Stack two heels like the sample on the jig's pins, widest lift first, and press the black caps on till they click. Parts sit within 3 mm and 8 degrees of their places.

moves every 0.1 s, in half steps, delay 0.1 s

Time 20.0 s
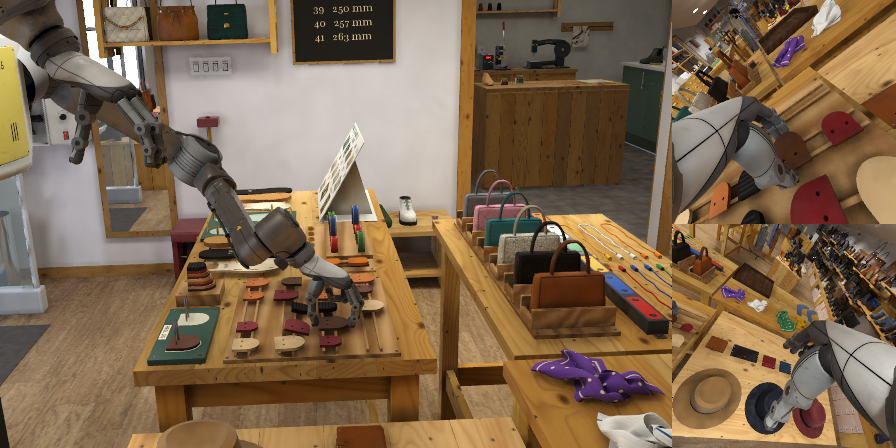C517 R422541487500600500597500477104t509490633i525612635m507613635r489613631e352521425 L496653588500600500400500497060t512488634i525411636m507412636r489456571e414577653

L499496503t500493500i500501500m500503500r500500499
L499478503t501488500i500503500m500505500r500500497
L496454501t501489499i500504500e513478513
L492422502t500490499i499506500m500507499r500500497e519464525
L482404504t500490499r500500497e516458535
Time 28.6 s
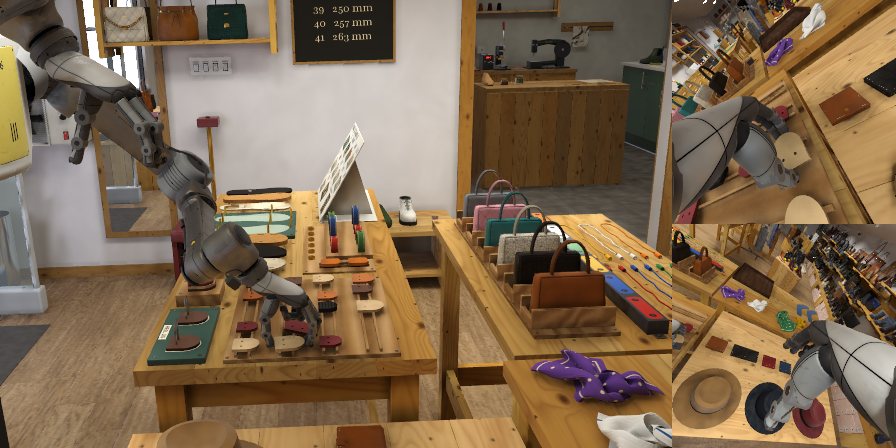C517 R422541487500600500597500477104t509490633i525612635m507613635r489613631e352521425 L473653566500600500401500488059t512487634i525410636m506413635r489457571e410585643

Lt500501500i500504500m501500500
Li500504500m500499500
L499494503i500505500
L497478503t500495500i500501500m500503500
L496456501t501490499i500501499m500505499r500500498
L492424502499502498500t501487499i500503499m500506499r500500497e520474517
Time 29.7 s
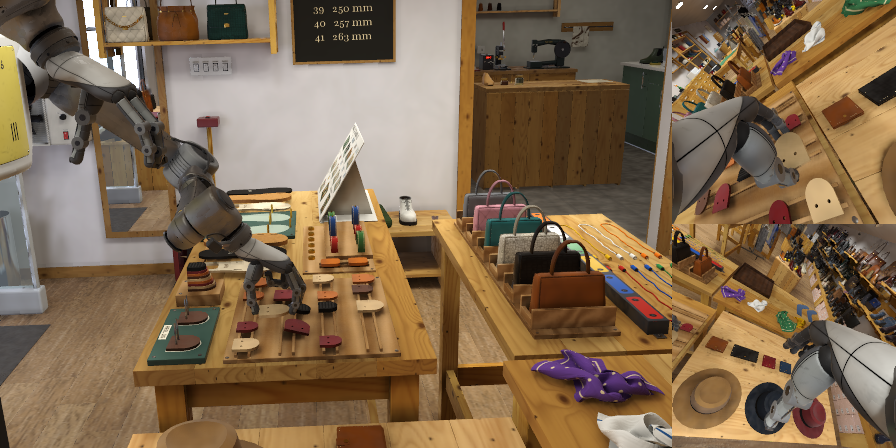C517 R422541487500600500597500477104t509490633i525612635m507613635r489613631e352521425 L463635567501600500400501491056t512486634i526414636m507415636r489456566e412581650

L382500513500504500500t501488499r500499497e464528525
L384502513500504500500t501488499r500499497e462528519
L384504513501506502500t501489499e459530516
L386506512t501489499r500499498e459530511
L403512511501504502500t501489499
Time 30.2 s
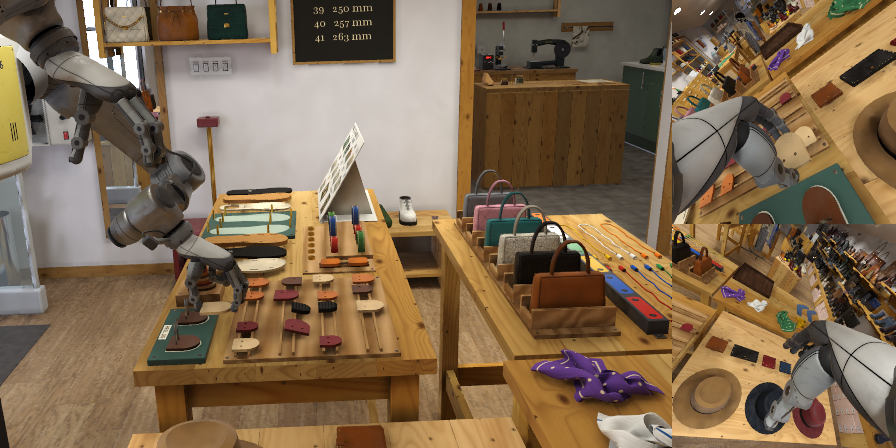C517 R422541487500600500597500477104t509490633i525612635m507613635r489613631e352521425 L434634570501600499400501495056t512487634i526414636m507415636r489455562e402588657

L425520510t501489499r500498499
L454522507t501489499
L478518503t501489499
L494510502t501489499
Lt501489499
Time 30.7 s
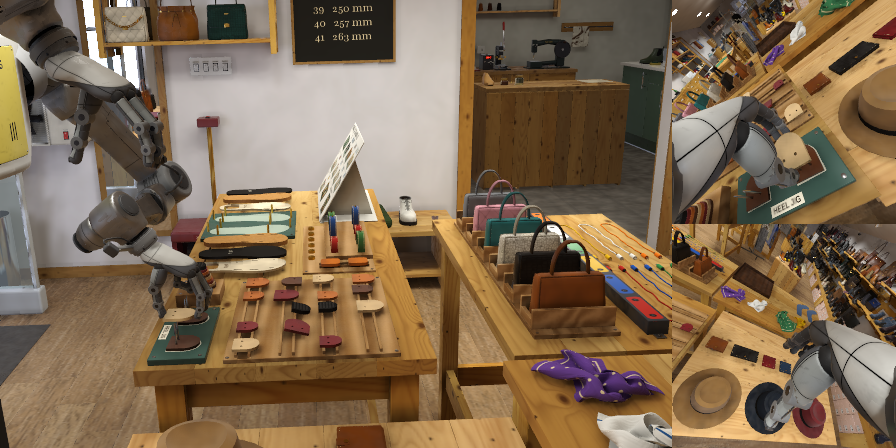C517 R422541487500600500597500477104t509490633i525612635m507613635r489613631e352521425 L418638571501600500400501497056t512487634i526414636m507415636r489453560e394594659

Lt501489499
R497498503 Lt501489499
Lt501489499
Lt500489499
Lt500489499
L499498503t500489499
Lt500489499
Lt500489499
Lt500489499
Lt500489499
L499500503t500489499
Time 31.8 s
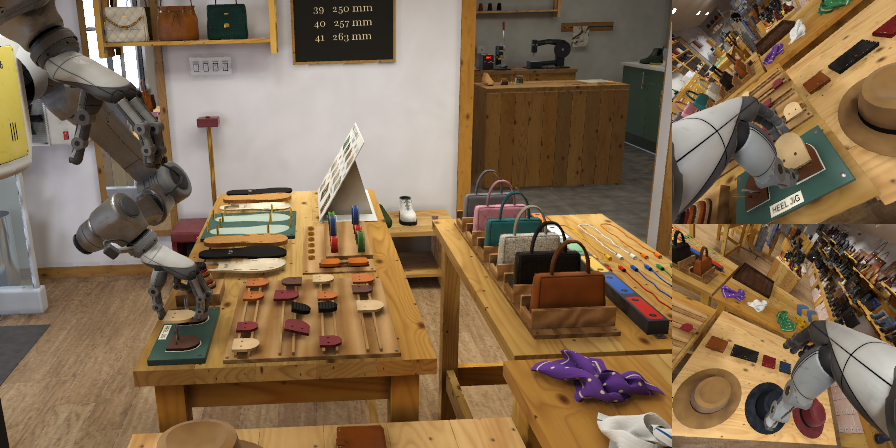C517 R422541487500600500597500477104t509490633i525612635m507613635r489613631e352521425 L418639571500600500400500497056t512487634i526414636m507415636r489453560e394594659

L499504504500498500500t500489499
L499510504t500489499
L499514503t500489499
L499524503t500489499e500500500
L499538503t500489499e498502501
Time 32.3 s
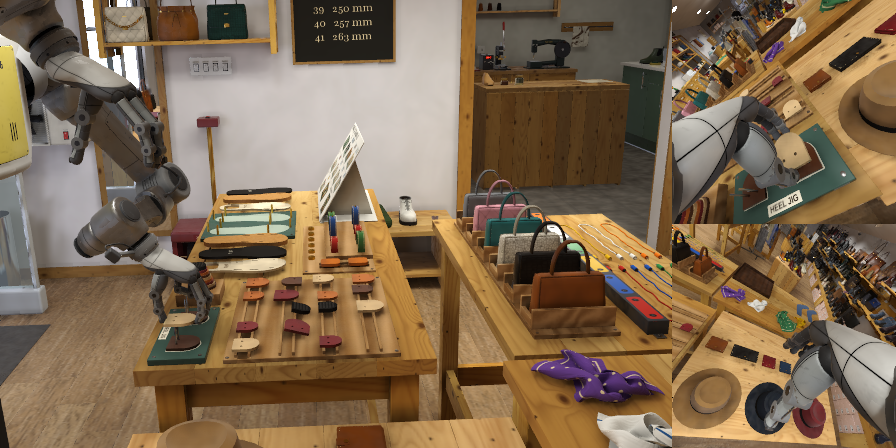C517 R422541487500600500597500477104t509490633i525612635m507613635r489613631e352521425 L418642571500600500400500496056t512486634i526414636m507415636r489453560e393594659

L499546503t500489499e494506500
L499544503t500489499e491508499
L499530503t500489499
L499514503t500489499
Lt500489499
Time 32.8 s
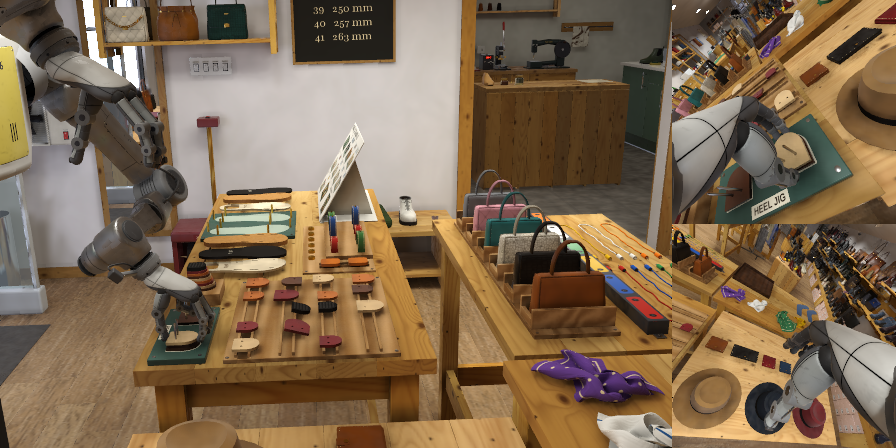C517 R422541487500600500597500477104t509490633i525612635m507613635r489613631e352521425 L418652572500600500400500496056t512486634i526414636m507415636r489453560e391596659

Lt500489499
Lt500489499
Lt500494500i500502500m500503500
L499500503t500501500i500501500m500501500
Li500499500m500499500
L498502501
L498492501t500500499i500498500m500499500
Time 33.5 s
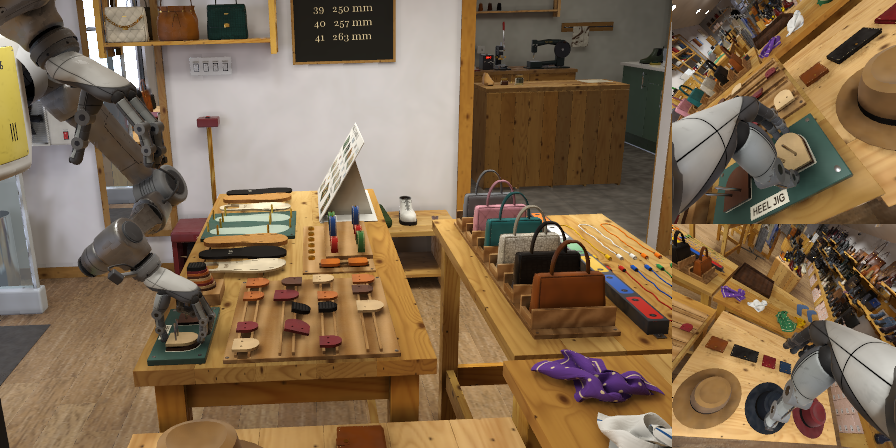C517 R422541487500600500597500477104t509490633i525612635m507613635r489613631e352521425 L418652572500600500400500496059t512488634i526413636m507414636r489453560e391596659

L497472503t500501500m500499500
L501442504t499505500i500495500m500495500e517486501
L503414503i500494500m500493500r500502505e527480499
L527420510t500502500r500501505
L561456524t500499500r500501506
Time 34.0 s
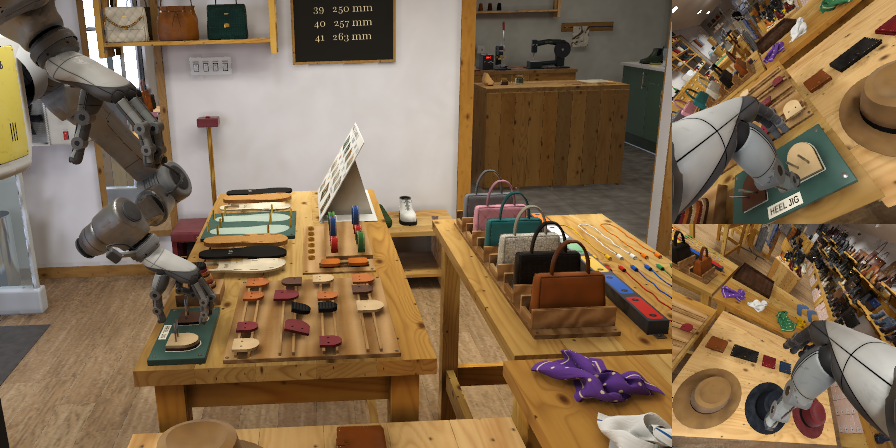C517 R422541487500600500597500477104t509490633i525612635m507613635r489613631e352521425 L419639572500600499400500496069t512493634i526407636m507408636r489454563e393594660

L590488536r500501505
L600504541r500501505e533454536
L600508543r500502504e532454534
L600508541e526460527
L597510540e522464522
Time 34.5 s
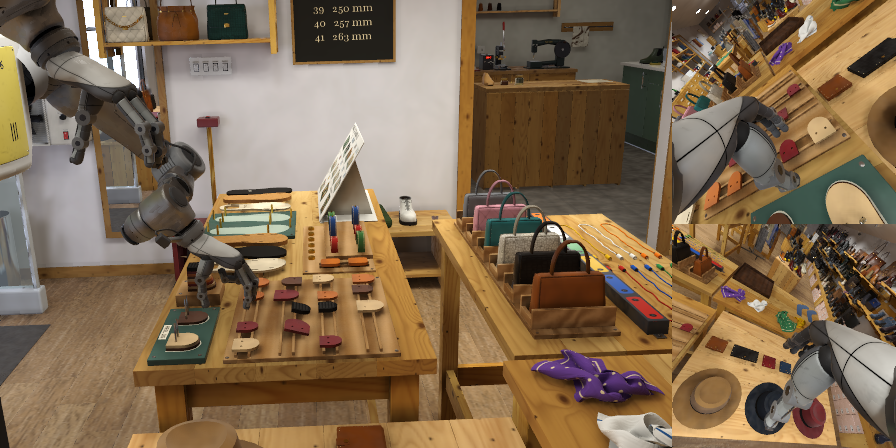C517 R422541487500600500597500477104t509490633i525612635m507613635r489613631e352521425 L442638581500600500400500496069t512491634i526406636m507407636r489457571e401584667

L599510539499502498500e522466516
L597510540e523468511
L600510541e523472505
L600512541e522476497
L600510541e523478492
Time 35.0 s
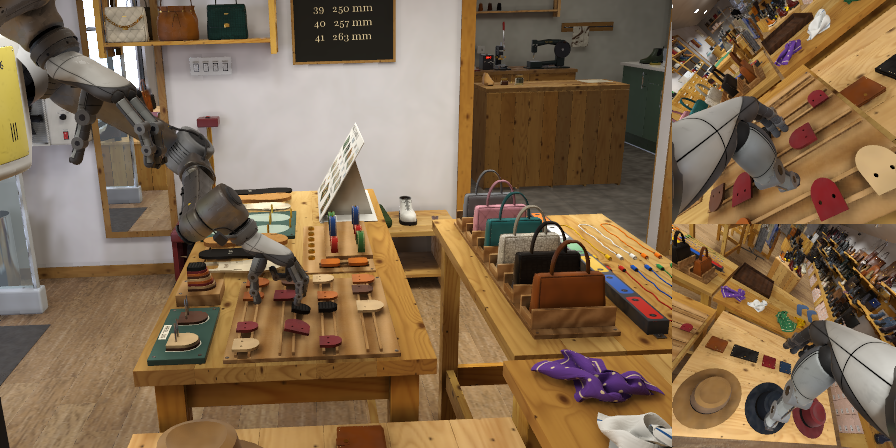C517 R422541487500600500597500477104t509490633i525612635m507613635r489613631e352521425 L468641591499600500400499497069t512491634i526406636m507406636r489457571e407575671

L597510540e523480486
L597510540e525482479
L597512538e527484472
L597510538
L597512540
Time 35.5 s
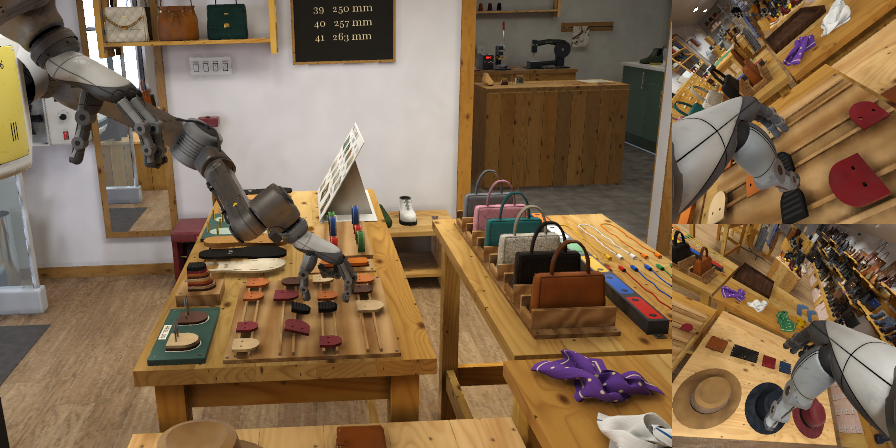C517 R422541487500600500597500477104t509490633i525612635m507613635r489613631e352521425 L494644601499600500400499497069t512491634i526406636m507406636r489457571e413569668

L597514540
L585518533
L565518525
L537516515
L513506506
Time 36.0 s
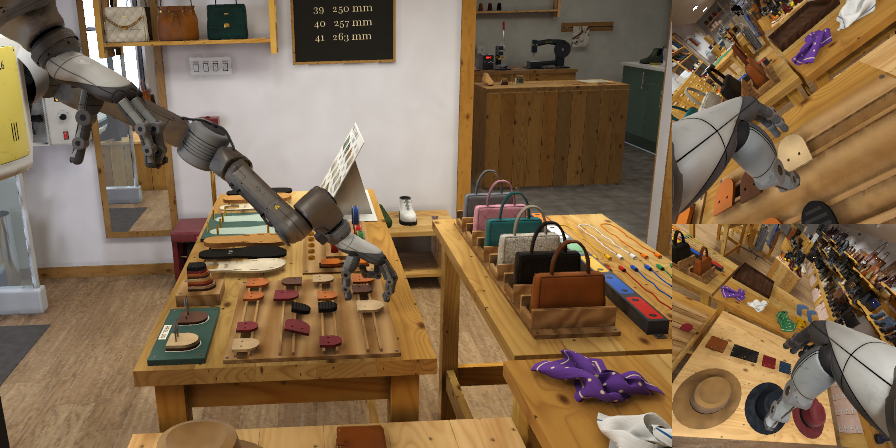C517 R422541487500600500597500477104t509490633i525612635m507613635r489613631e352521425 L516648610499600500400499497069t512491634i526406636m507406636r489457571e420568657

hold
hold
hold
L498500501
L498502501t500498500m500502500
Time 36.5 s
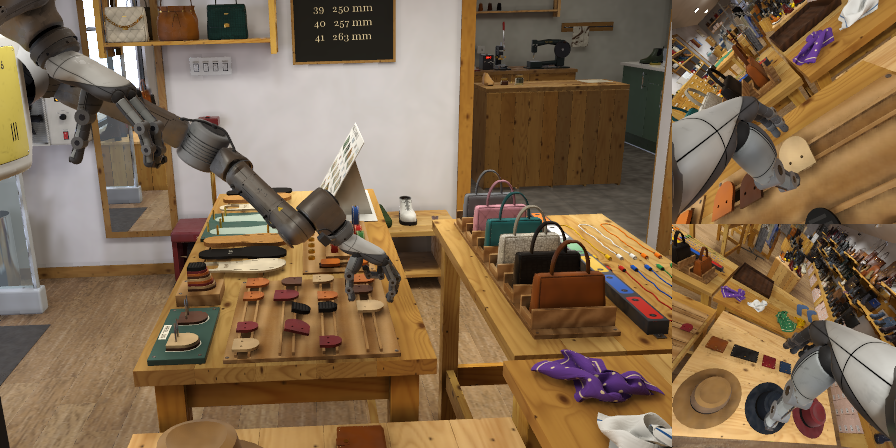C517 R422541487500600500597500477104t509490633i525612635m507613635r489613631e352521425 L517649610500600500400500497069t512491634i526406636m507406636r489457571e420568655

L496514499t501495500i500503500m500505500
L496526499
L496522499t501496500i500504500m500505500
Lt501496500i500504499m500506499
Lt501496500i500504499m500506499
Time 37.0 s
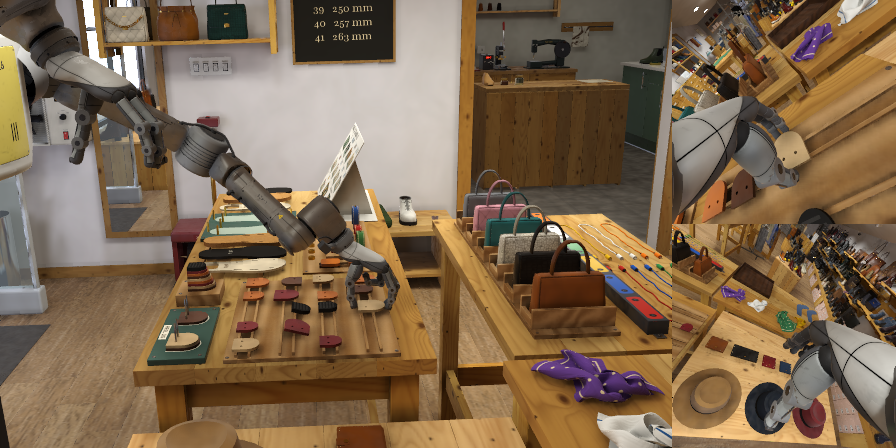C517 R422541487500600500597500477104t509490633i525612635m507613635r489613631e352521425 L517653610500600500400500497059t513486634i526410636m507412636r489457571e419570652

Lt500501500i500505500m500500499
Lt500498500i500501501m500501500
L496494501t500492499i499502500m500503499r500499498
L496478501t501488499i499503499m500506499r500500497e508486506
L496456501t501489499i499504499m500505499r500500497
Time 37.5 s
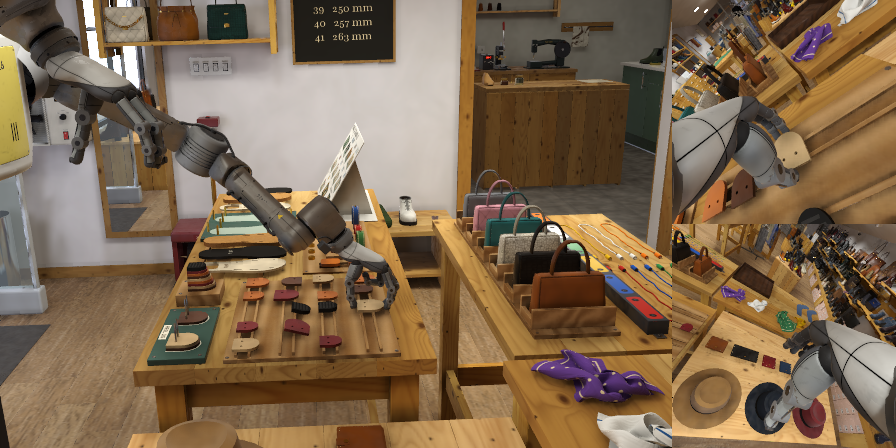C517 R422541487500600500597500477104t509490633i525612635m507613635r489613631e352521425 L517653610500600500400500497056t513486634i526413635m507414635r489456570e419570652

L494424502t501489499i500506500m500506499r500500497
L484406501t500490499r500500497
L451422499t500490499r500500497
L414456495t500490499r500499497e479484564
L393484493t500490499r500499497e469498561
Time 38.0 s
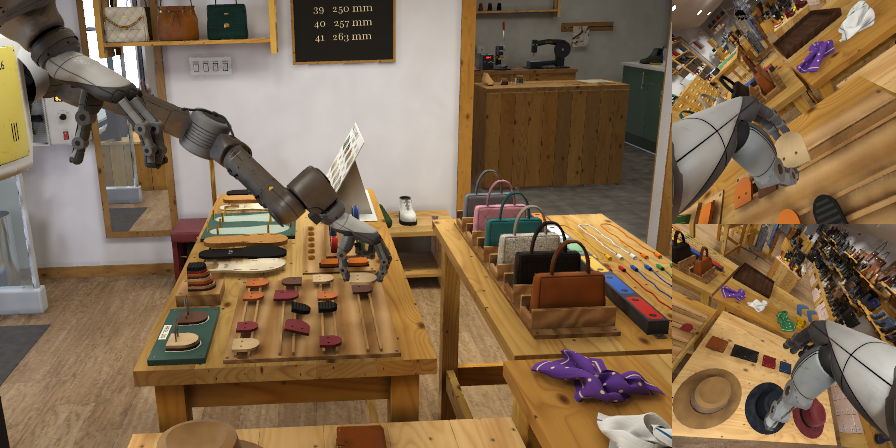C517 R422541487500600500597500477104t509490633i525612635m507613635r489613631e352521425 L510635609501600500400501497055t513485634i526413636m507415635r489456565e419562665

L386494493t500490499r500499497e465508554
L384502494t500490499r500499497e463514548
L386502493t500490499e463514542
L386500493t500490499r500499499e465514535
L386500493t500490499r500499499e464514533
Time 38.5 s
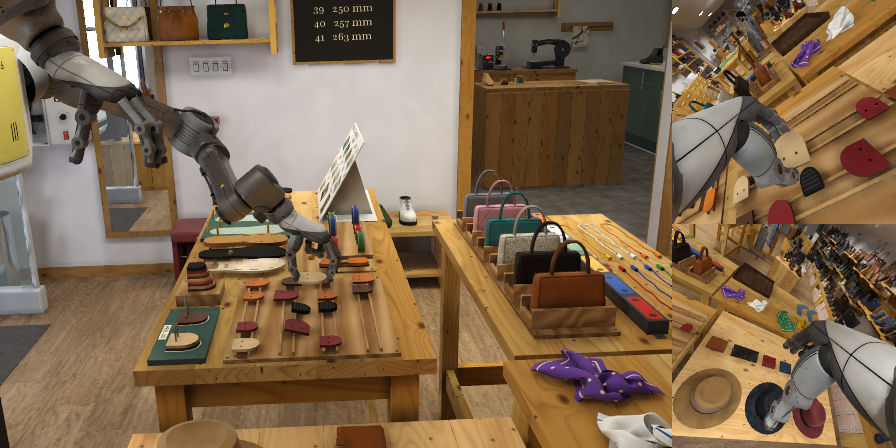C517 R422541487500600500597500477104t509490633i525612635m507613635r489613631e352521425 L482634607501600500400501496055t513485634i526413636m507415635r489455561e409564680

L384500494t500490499e465516528
L386502493t500490499e466518524
L384502492t500490499e466522518
L384502492t500490499e465524516
L386500493t500490499e464526512
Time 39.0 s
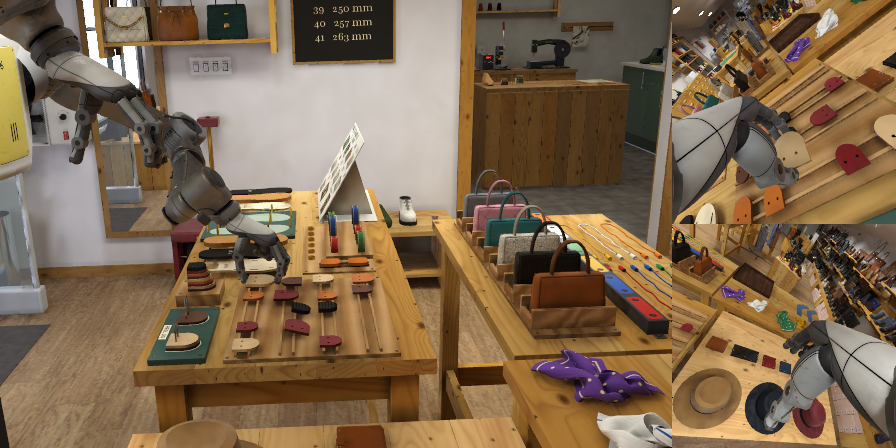C517 R422541487500600500597500477104t509490633i525612635m507613635r489613631e352521425 L453634605501600500400501496055t513485634i526413636m507415635r489454560e399568688

L386502493t500490499e463528508
L386504491t500490499e461532504
L388506493t500490499e460536500
L403514494t500490499e463536497
L425520495t500490499e469530495
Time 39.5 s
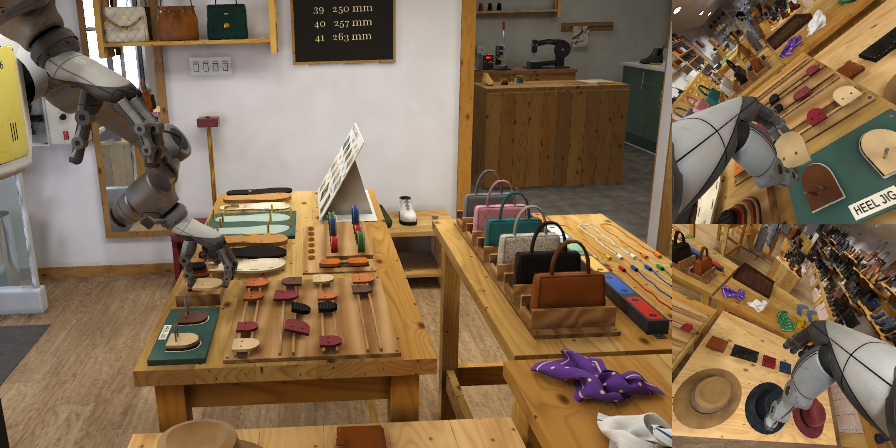C517 R422541487500600500597500477104t509490633i525612635m507613635r489613631e352521425 L425635603501600500400501497055t513485634i526413636m507415635r489454560e389576690

L455522498t500490499
L479518499t500490499
L494510500t500490499
Lt500490499
Lt500490499
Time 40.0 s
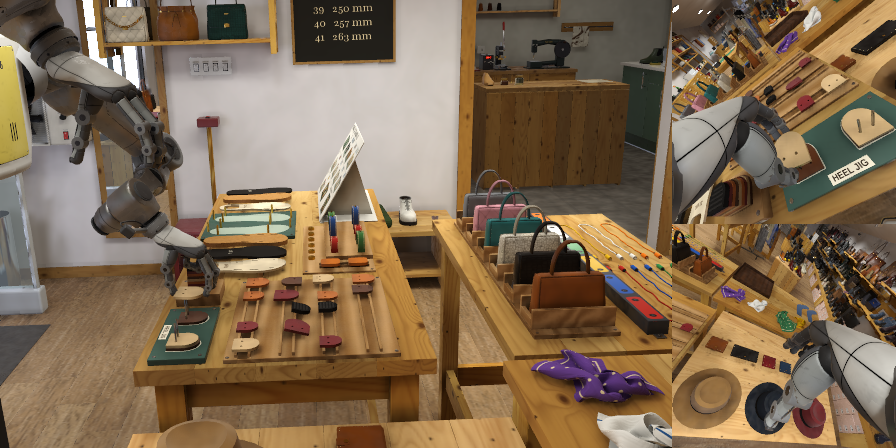C517 R422541487500600500597500477104t509490633i525612635m507613635r489613631e352521425 L417639602500600500400500497055t513485634i526413636m507415635r489454560e383581690

Lt500490499
Lt500490499
L499502504500492500500t500490499
L500504506500484500500t500490499
L497504505500486500500t500490499
L496506501t500490499
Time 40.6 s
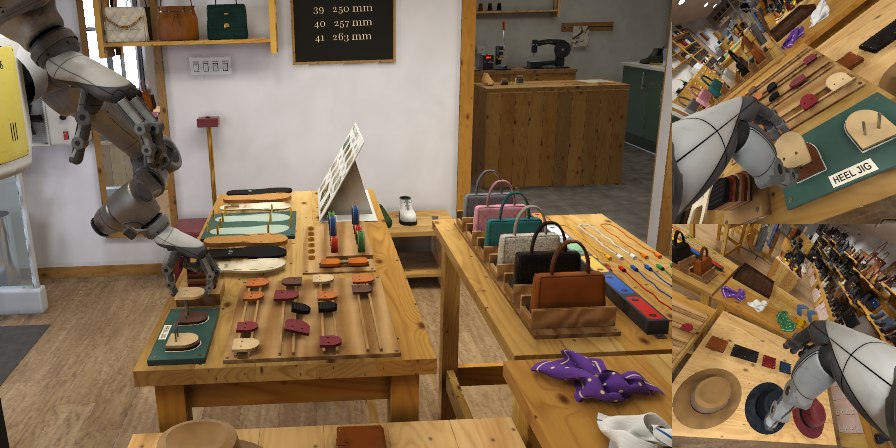C517 R422541487500600500597500477104t509490633i525612635m507613635r489613631e352521425 L417640603500600500401500490055t513485634i526413636m507415635r489454560e383582689

L498510501t500490499
L498518501t500490499
L498532501t500490499
L498544501t500490499e496508495
L498546501t500490499
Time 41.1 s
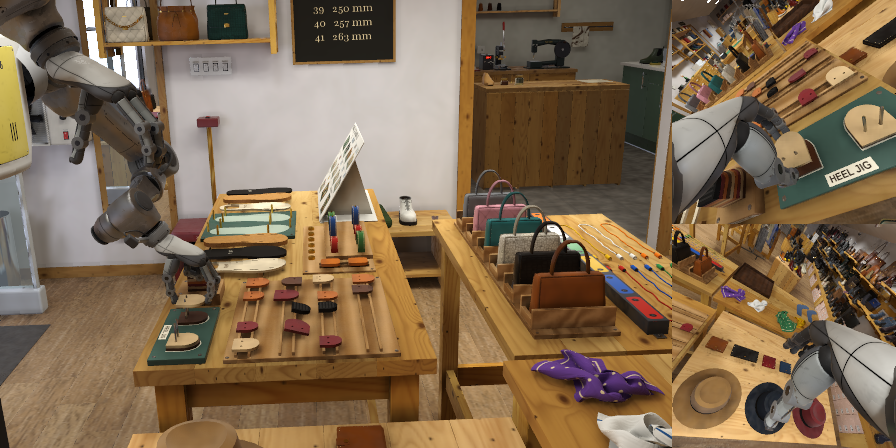C517 R422541487500600500597500477104t509490633i525612635m507613635r489613631e352521425 L417645603500600500401500489055t513485634i526413636m507415635r489454560e381584688

L498538501t500490499
L498522501t500490499
Lt500490499i499505499
Lt500490499
Lt500490499
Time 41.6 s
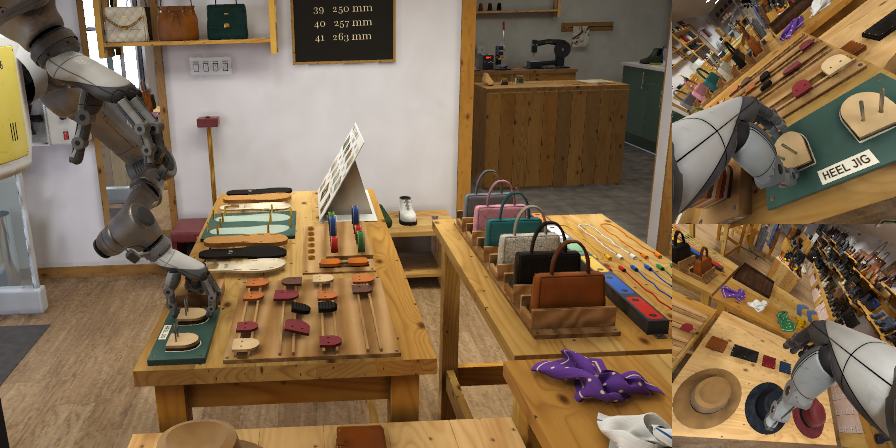C517 R422541487500600500597500477104t509490633i525612635m507613635r489613631e352521425 L417652603500600500401500489055t513485634i526413635m507415635r489454560e380586687

Lt500492500i499504500m500504500
L499500503t500497500i500501500m500501500
Lt500501500i500499500m500499500
hold
L498500501t500501500i500499500m500499500
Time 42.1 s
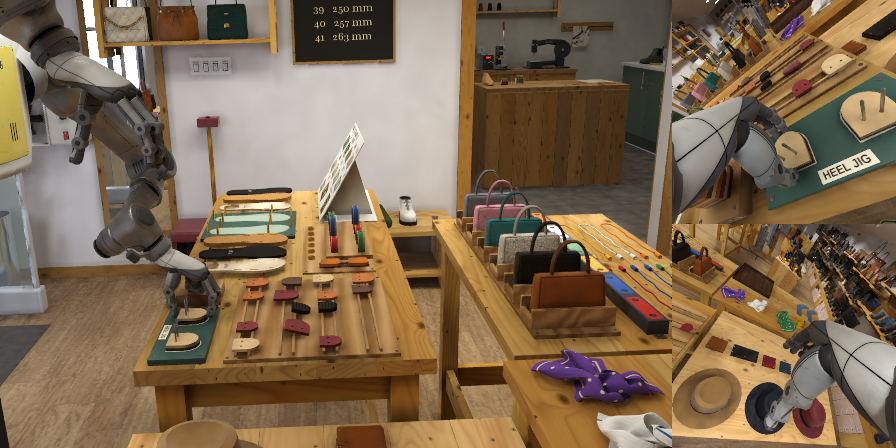C517 R422541487500600500597500477104t509490633i525612635m507613635r489613631e352521425 L417652603500600500401500489058t512487634i526412635m507414635r489454560e379586687

Li500499500m500499500
L498496501t500503500i500497500m500497500
L498480501t499506500i500494500m500493500r500501503
L498460501i500494500m500493500r500502506
L503432503500502500500m500495500r500503507e522476510
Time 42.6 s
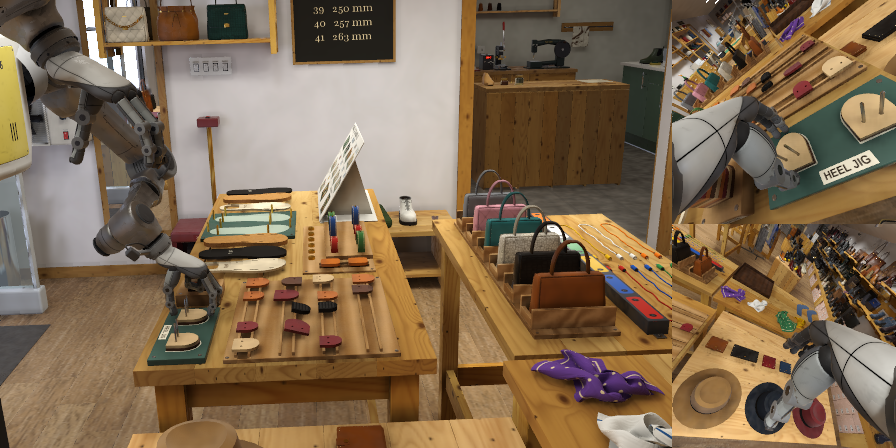C517 R422541487500600500597500477104t509490633i525612635m507613635r489613631e352521425 L417650603500600500401500489068t512491634i526407635m507408635r489455562e380586687

L511418507500504500500r500501506e530464515
L538442521500506500500r500500505e533452525
L568478534500506500500
L586504543500506500500
L589514547500504500500
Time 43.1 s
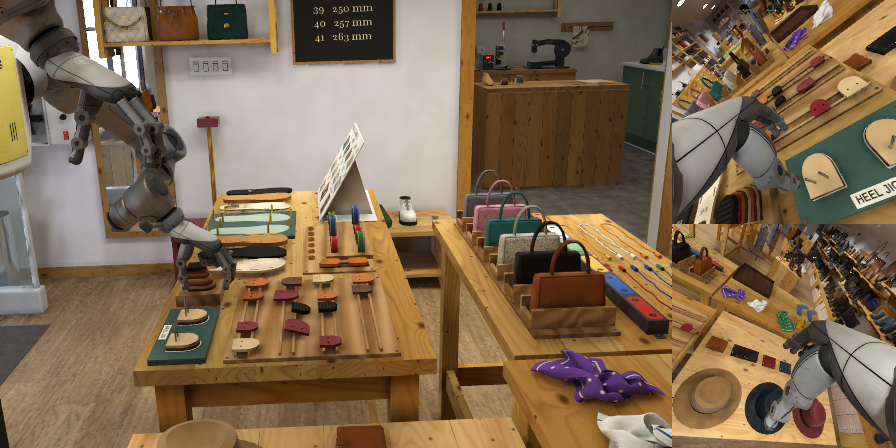C517 R422541487500600500597500477104t509490633i525612635m507613635r489613631e352521425 L427638608500600500400500493072t511493634i526405635m507405635r489456571e386576692

L587520547500504500500e520456521
L587520547499506498500e520460515
L585520546499506498500e518466511
L586520545499504498500r500500501e518474504
L586522545499504498500
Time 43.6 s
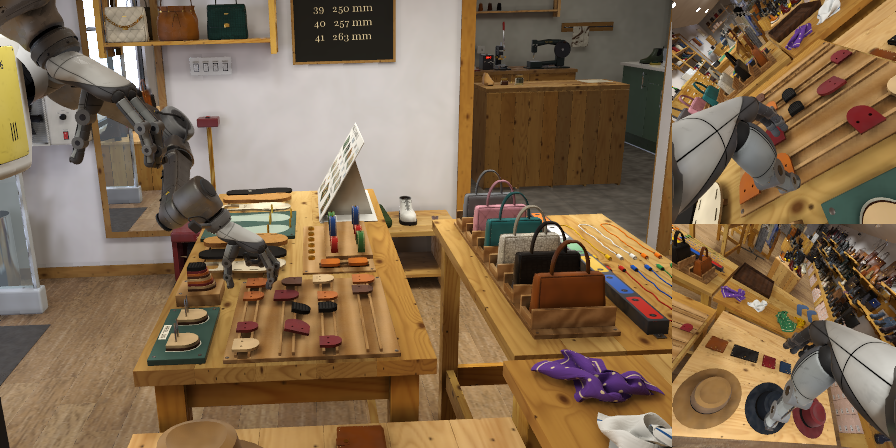C517 R422541487500600500597500477104t509490633i525612635m507613635r489613631e352521425 L450643620500600500400500497073t511493634i526405635m507405635r489456571e390566697

L584524544499506498500
L566524535
L546518525499502498500
L521510512
L506502504
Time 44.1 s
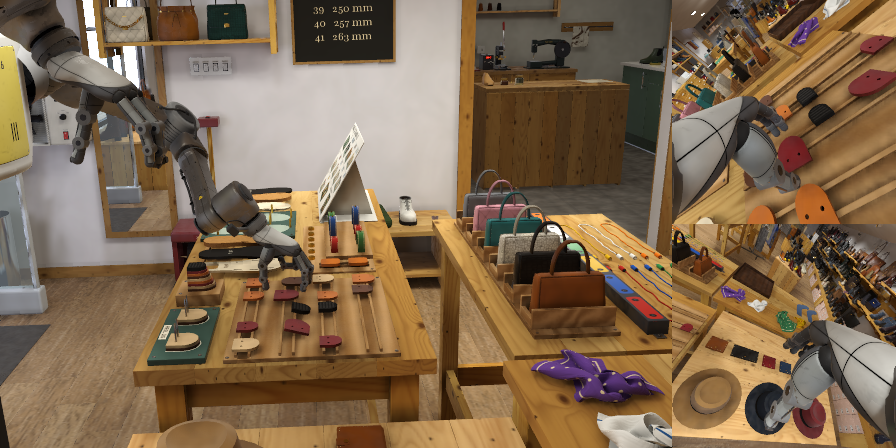C517 R422541487500600500597500477104t509490633i525612635m507613635r489613631e352521425 L468649629500600500400500501073t511493634i526405635m507405635r489456572e394563696

hold
hold
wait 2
L497498499
L497498497
hold
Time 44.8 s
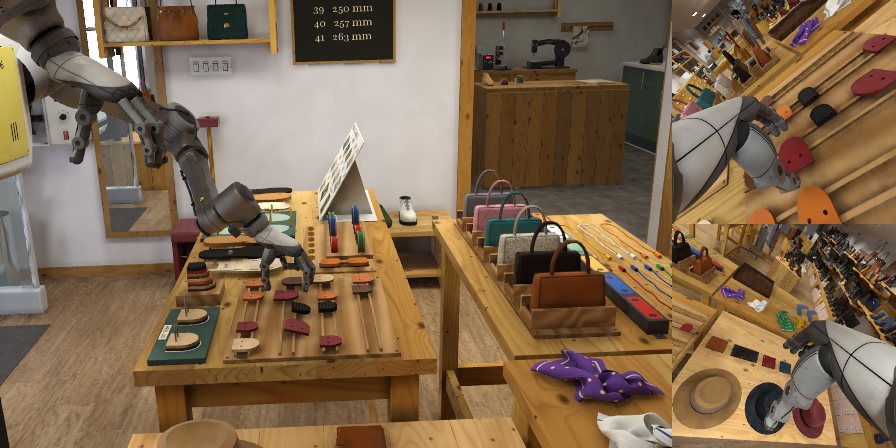C517 R422541487500600500597500477104t509490633i525612635m507613635r489613631e352521425 L468649629500600500400500501073t511493634i526405635m507405635r489456572e394563696

hold
hold
L498514501t501497500i500504500m500503500
L497528499t501495500i500506500m500505500
L497524499i500506500m500505500
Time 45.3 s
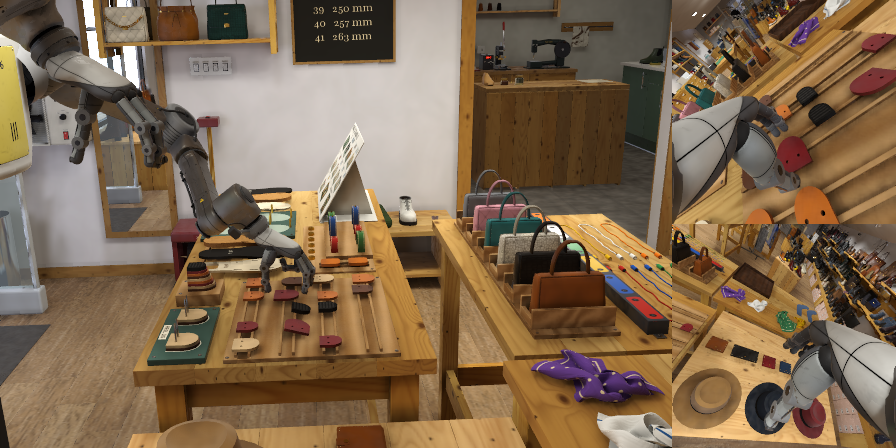C517 R422541487500600500597500477104t509490633i525612635m507613635r489613631e352521425 L468651629500600500400500501069t512492634i526407635m507407635r489456572e394564696

Lt501496500i500506500m500505500
L498498501t501496500i500505500m500505500
Lt501496500i500505500m500505500
Lt501496500i500505500m500505500
Lt500501500i499500500m500505500
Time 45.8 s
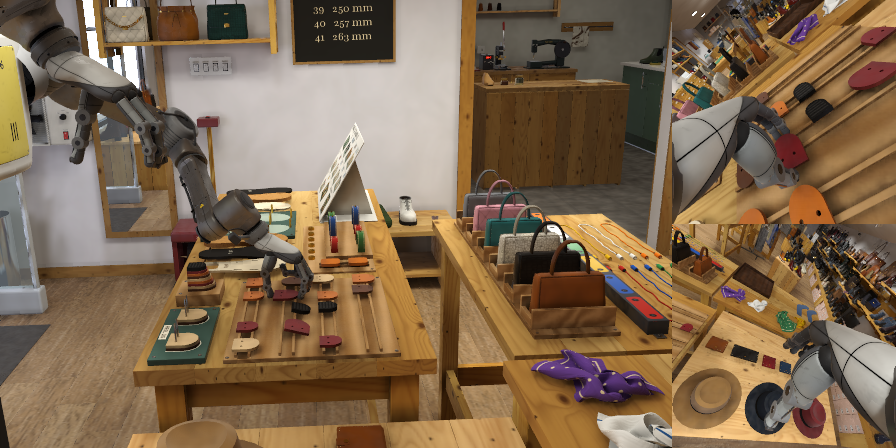C517 R422541487500600500597500477104t509490633i525612635m507613635r489613631e352521425 L468653629500600500400500501055t513486634i526415635m507414635r489456572e393566695

Lt500497500i499501500m500501500r500500499
L498494501t501491499i499503500m500502499r500500497
L498478501t501487499i500505500m500503499e511484503
L497456499t501489499r500500497
L494426496t501489499i500507499m500506499r500500497
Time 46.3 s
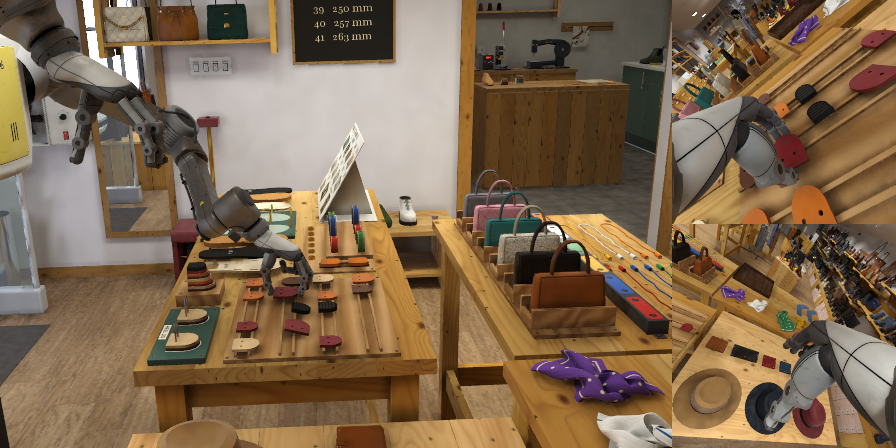C517 R422541487500600500597500477104t509490633i525612635m507613635r489613631e352521425 L468650629501600500400501501053t513485634i526416636m507415635r489456569e394565695

L488408489500498500500t500490499r500500497
L467424464t500490499r500499497e514472504
L444458438501498502500t501489499i499506499r500499497e515504487
L428484423e513532470
L426494417t501489499r500499497e510546461
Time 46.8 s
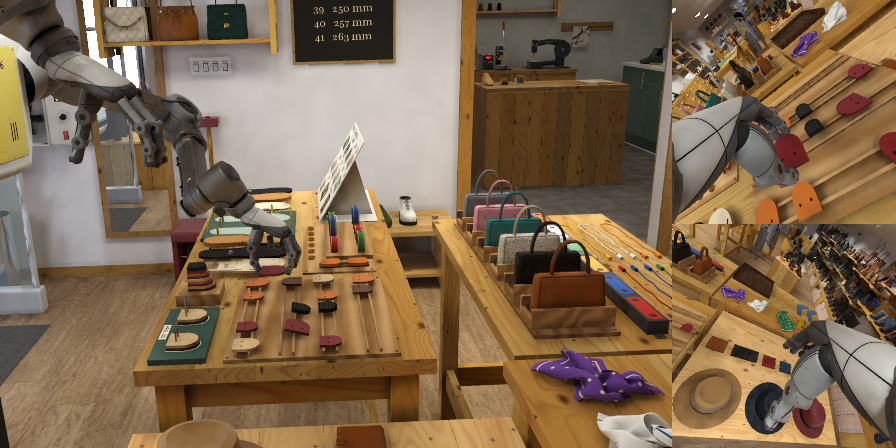C517 R422541487500600500597500477104t509490633i525612635m507613635r489613631e352521425 L460635620500600500400500499053t513485634i526416635m507416635r489455564e396558698

L424498416e510552455
L424500416500498500500e510556448
L424500417t501489499r500499498e510558442
L424498417e508558434
L424500417e506560429
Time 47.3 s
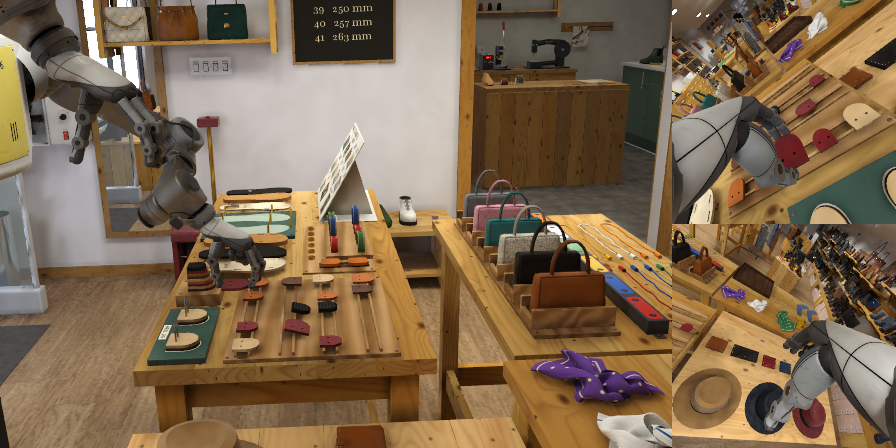C517 R422541487500600500597500477104t509490633i525612635m507613635r489613631e352521425 L441634598501600500400501498053t513485634i526416635m507416635r489454560e398571686

L424500417e504560423
L425502419501498502500e500560418
L428504421e495556415
L438512434e491546427
L452518450500500500500e490536444
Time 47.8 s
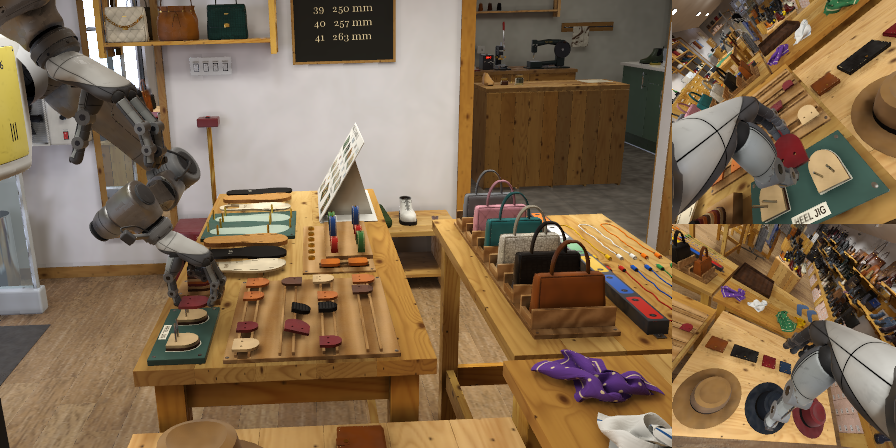C517 R422541487500600500597500477104t509490633i525612635m507613635r489613631e352521425 L422635576500600500400500497053t513485634i526416635m507416635r489453560e398587667

L472518471e491522467
L486516488e495510485
L496510499
hold
hold
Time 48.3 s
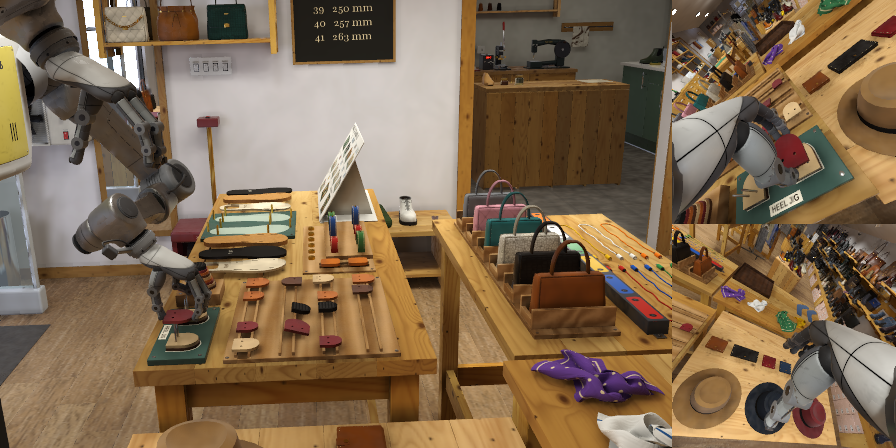C517 R422541487500600500597500477104t509490633i525612635m507613635r489613631e352521425 L417639571500600500400500497053t513485634i526416635m507416635r489453560e396592658

hold
hold
hold
L499498504
hold
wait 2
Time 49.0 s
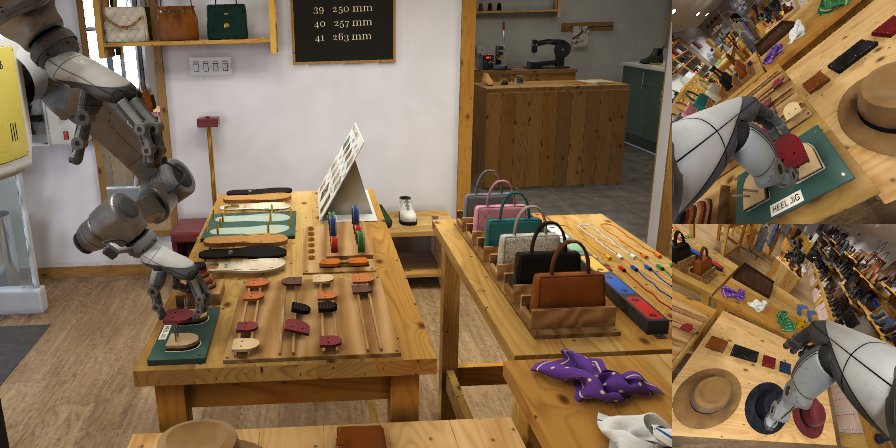C517 R422541487500600500597500477104t509490633i525612635m507613635r489613631e352521425 L418639571500600500400500497053t513485634i526416635m507416635r489453560e396592659

L499502503
L500508500
L500512500
L498518501
L499532503
L499542503
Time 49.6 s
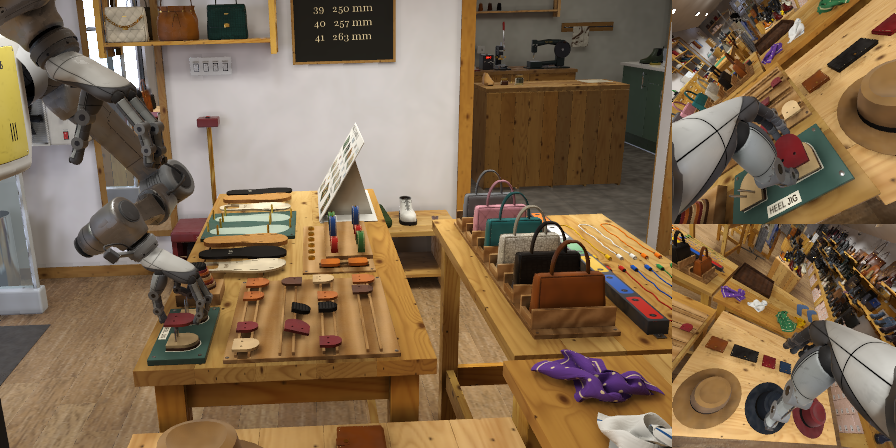C517 R422541487500600500597500477104t509490633i525612635m507613635r489613631e352521425 L418642571500600500400500497053t513485634i526416635m507416635r489453560e395593659

L499540503e496504499
L499530503e499500498
L499514503
hold
hold
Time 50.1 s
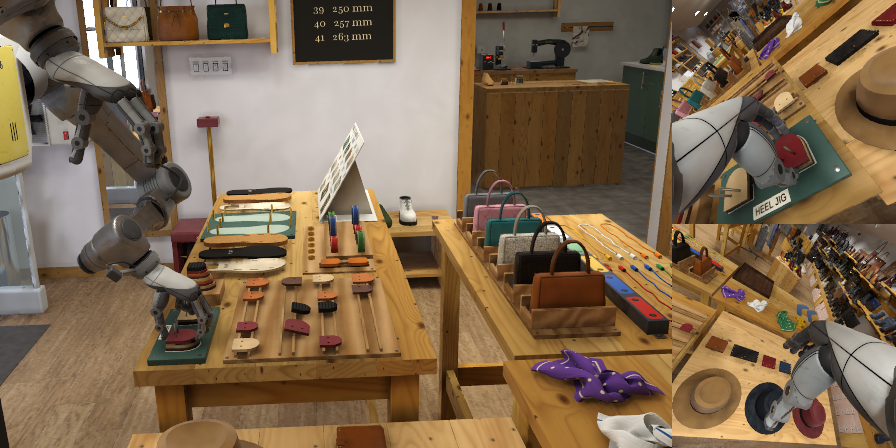C517 R422541487500600500597500477104t509490633i525612635m507613635r489613631e352521425 L418650571500600500400500497053t513485634i526416635m507416635r489453560e393594659

hold
L499500503t501494500i499503500m500503500
Lt500499500i500501500m500501500
L499502503t500501500i500499500m500499500
L498498501
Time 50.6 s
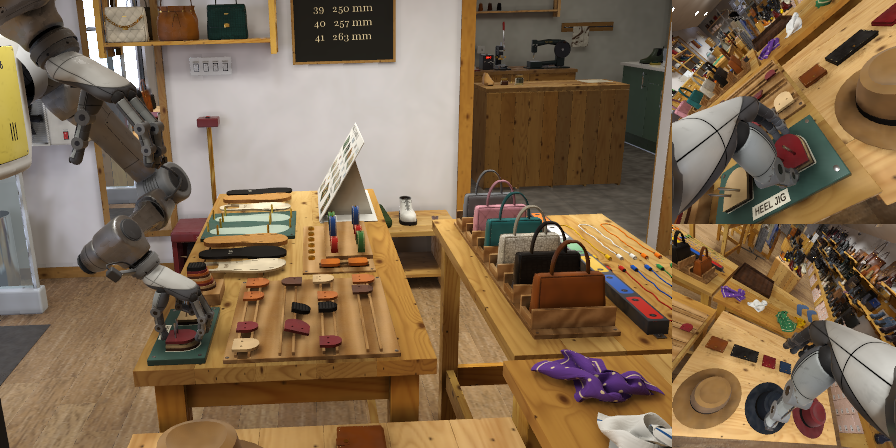C517 R422541487500600500597500477104t509490633i525612635m507613635r489613631e352521425 L418650571500600500400500497055t512487634i526416635m507415636r489453560e393594659

L498482501t500501500i500499500m500499500
L501462502i500499500m500499500
L508436504499500503500t499504500i500495500m500495500r500500501e524482503
L521422508499500504500t499506500i500492500m500492500r500502505
L552446512500502506500t499504500i500493500r500501505
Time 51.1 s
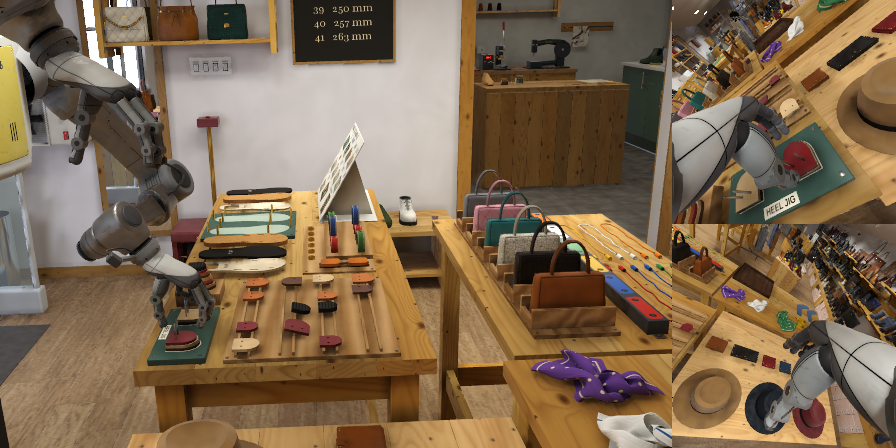C517 R422541487500600500597500477104t509490633i525612635m507613635r489613631e352521425 L419641571499600499400499497062t512490634i526412635m507411636r489454561e395593659

L582484519501500508500r500501506
L598506523500500506500r500501506e536458520
L601510526500500506500e535456518
L600510524500502506500r500501503e533460512
L599510524499500504500e530466507
